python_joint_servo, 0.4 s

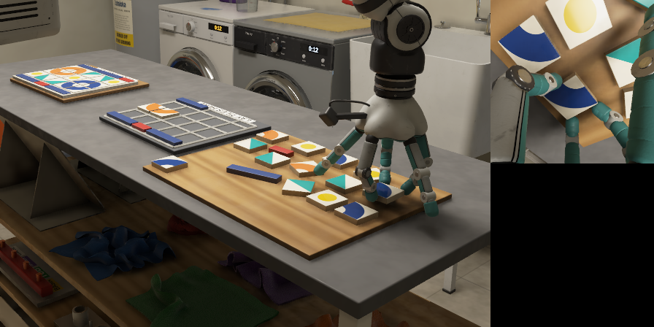R joints 49 65 77 0 39 -35, 471 -466 36, 0 0 -100, 97 -24 0, 50, tips 0 -33 147, 105 -34 136, 19 27 147, -20 27 146, -102 -33 138. Torso joints 868. Base. Camera -452 -782 436, 79 49 -36, 53 -85 1
arm.servo_j([0.849, 1.130, 1.337, 0.004, 0.673, -0.611])
arm.gripper.move(0.050)
arm.move_thumb(0.000, -0.033, 0.147)
arm.move_index(0.105, -0.034, 0.136)
arm.move_middle(0.019, 0.027, 0.147)
arm.move_ring(-0.020, 0.027, 0.146)
arm.move_little(-0.102, -0.033, 0.138)
torso.move(0.868)
base.move(0.000, 0.000, 0.000)

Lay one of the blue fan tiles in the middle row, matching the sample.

arm.servo_j([0.795, 1.043, 1.453, 0.004, 0.646, -0.729])
arm.gripper.move(0.036)
arm.move_thumb(0.000, -0.029, 0.145)
arm.move_index(0.106, -0.034, 0.135)
arm.move_middle(0.018, 0.025, 0.146)
arm.move_ring(-0.018, 0.025, 0.146)
arm.move_little(-0.102, -0.034, 0.138)
